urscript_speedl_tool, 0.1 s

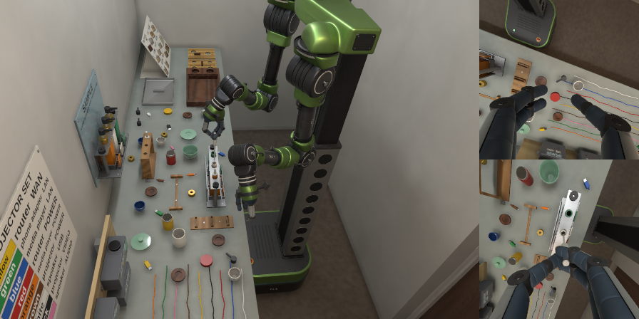R -50 962 1145, -3 100 0, 90 3 44, 0, tips 0 -3 144, 12 3 146, -12 4 145. L 89 1012 779, 0 100 0, 37 0 -93, 36, tips 0 27 145, 12 -26 147, -12 -26 147. Base. Camera 1288, 5 69 72, 100 -7 0

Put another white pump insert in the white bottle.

speedl(in_tool([-0.002, 0.003, 0.153, 0.00, 0.00, 0.00]), a=5) # right
rq_move(255) # right
set_thumb([0.000, 0.000, 0.000]) # right
set_index([0.000, 0.000, 0.000]) # right
set_middle([0.000, 0.000, 0.000]) # right
speedl(in_tool([0.000, 0.000, 0.000, 0.00, 0.00, 0.00]), a=5) # left
rq_move(183) # left
set_thumb([0.000, 0.000, 0.000]) # left
set_index([0.000, 0.000, 0.000]) # left
set_middle([0.000, 0.000, 0.000]) # left
set_base([0.000, 0.000, 0.00])
